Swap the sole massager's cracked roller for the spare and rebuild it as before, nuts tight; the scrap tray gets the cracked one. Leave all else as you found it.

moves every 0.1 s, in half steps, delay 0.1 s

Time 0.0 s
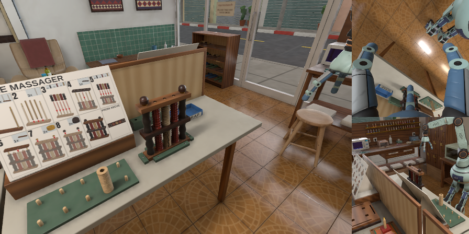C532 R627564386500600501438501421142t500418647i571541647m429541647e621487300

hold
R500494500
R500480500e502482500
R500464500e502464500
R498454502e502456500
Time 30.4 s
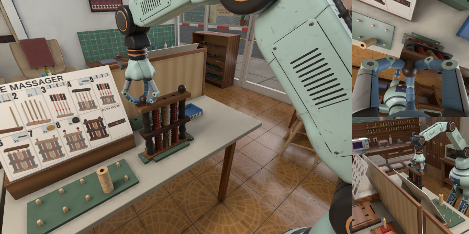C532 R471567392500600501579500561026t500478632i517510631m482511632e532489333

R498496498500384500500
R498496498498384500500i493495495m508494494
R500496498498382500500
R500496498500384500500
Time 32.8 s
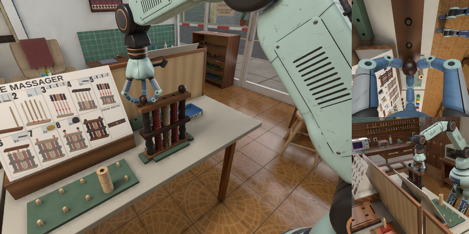C532 R471567391499600500488500401034t500474632i520512632m478512632e533488332

R498500500500610498500
R498500500500608500500i502501500
R498500500500608500500
R500500500500610500500
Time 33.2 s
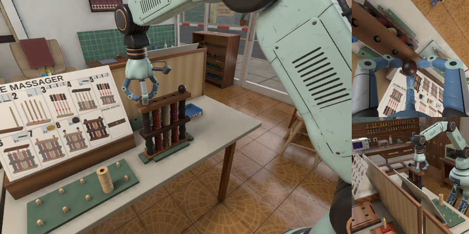C532 R471566391500600500419500441036t500473632i522513632m478513632e533488332

R498500500500608500500
R498500500500608500500
R498500500500608498500
R500500502500610498500
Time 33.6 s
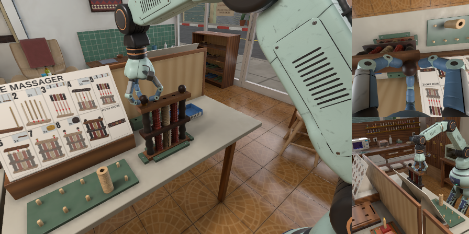C532 R471566391499600500400499509037t500473632i523513632m478513632e533488332

R500500502502610500500
R500500502502610500500
R500500500500610500500
R500500502500610500500
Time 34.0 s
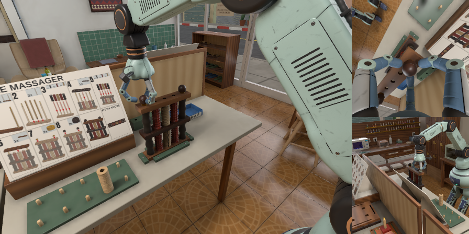C532 R471566391500600501439500579037t500473632i523513632m478513632e532489333

R500500502500610500500t500506500i496498500m504498500
R500500502500608500500
R502500500502606500500
R502500500502586500500t500498500i496498500m499500500
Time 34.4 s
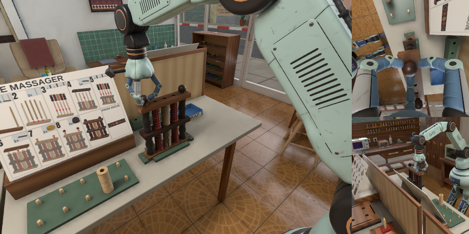C532 R471567392500600500526500597030t500478632i520512632m480512632e532489333

R500500500500554500500t500499499i499499499m501499499
R500500502500484500500t500503498i495497497m506496497
R500500500500420500500t500507496i492495494m510494494
R498498498500392500500i492495495
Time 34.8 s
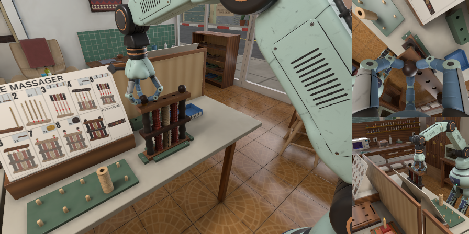C532 R471567392500600500547500588028t500477632i518511632m481511632e532489333

R498498498500386500500t500507496i492495495m509495494
R500498498498384500500t500506497
R500498498498386500500
R500498498500386500500i493495496
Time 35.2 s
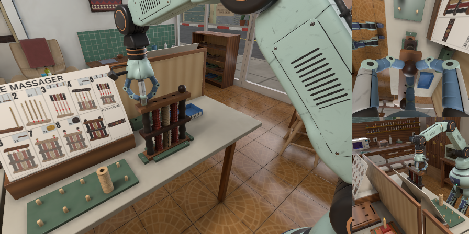C532 R471567392500600500466500594026t500478632i517510631m482510631e532489333

R500498498500386500500
R500498498498386500500
R500498498498384500500
R502498498500386500500
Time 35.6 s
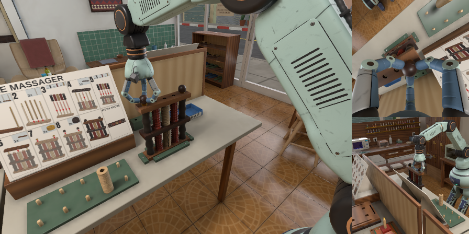C532 R471567391500600500403500526026t500478632i517510631m482510631e532489333

R502498498500384502500
R502498498500384500500
R502498500500386500500
R502498500500384500500
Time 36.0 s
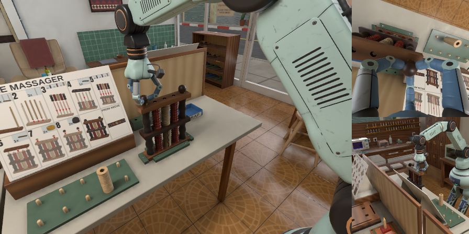C532 R471567391500600501417501444026t500478632i517510631m482510631e533488332

R502498500498384500500
R502496500498386500500
R502496502500386500500
R502496502500386502500
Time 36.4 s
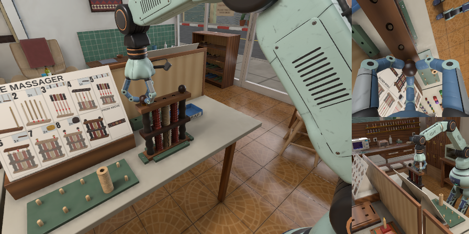C532 R471566391500600500489500401026t500478632i517510631m482510631e533488332

R500498500498392500500
R500498500500432500500
R500500500
hold
